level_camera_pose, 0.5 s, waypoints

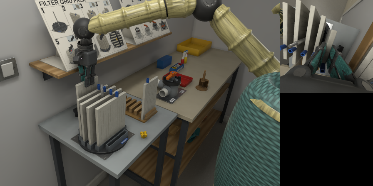R -208 458 891, -1 100 0, -82 -1 57, 13. Camera 734, 3 49 87, 100 -6 0
R448615473499600500418499557013

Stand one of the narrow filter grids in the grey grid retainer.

R448618472499600500418499557000
